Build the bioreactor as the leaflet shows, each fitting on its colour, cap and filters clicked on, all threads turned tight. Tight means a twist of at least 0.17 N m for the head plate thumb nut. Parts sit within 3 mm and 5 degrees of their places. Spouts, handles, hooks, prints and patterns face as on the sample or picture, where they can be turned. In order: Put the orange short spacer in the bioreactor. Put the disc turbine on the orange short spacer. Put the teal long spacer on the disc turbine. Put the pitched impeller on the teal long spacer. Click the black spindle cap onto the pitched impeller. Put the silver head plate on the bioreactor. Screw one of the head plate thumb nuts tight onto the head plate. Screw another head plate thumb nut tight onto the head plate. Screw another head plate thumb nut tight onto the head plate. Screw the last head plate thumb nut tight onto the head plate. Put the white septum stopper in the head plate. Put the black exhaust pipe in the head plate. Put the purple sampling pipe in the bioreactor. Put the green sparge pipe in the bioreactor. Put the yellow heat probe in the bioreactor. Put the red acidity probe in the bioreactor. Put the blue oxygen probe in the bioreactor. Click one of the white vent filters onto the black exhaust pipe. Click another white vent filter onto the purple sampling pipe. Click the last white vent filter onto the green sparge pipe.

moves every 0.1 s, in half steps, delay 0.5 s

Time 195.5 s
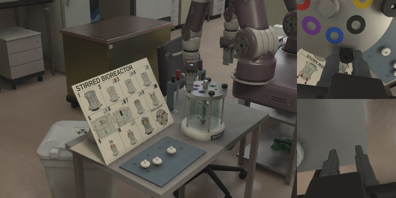C524 R596641677500600500566500575030e614525644 L542643601501600500486500401024e557524571

L501498498500504500514
hold
hold
hold
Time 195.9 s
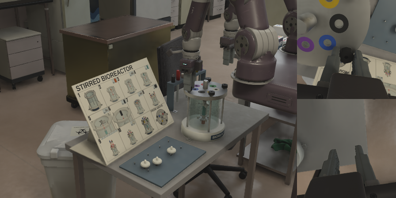C524 R596641677500600500566500575030e615524644 L542643601500600500447500415024e557524571

hold
hold
hold
hold
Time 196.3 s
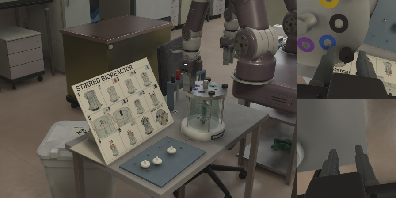C524 R596641677500600500566500575030e615524644 L542643601500600500446500416038e557524571

hold
L500500496
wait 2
L501498498
Re501500498 L501496498e497496507
R501488498 L501488498e497488507
R501474498e498476504 L501476498e499476502
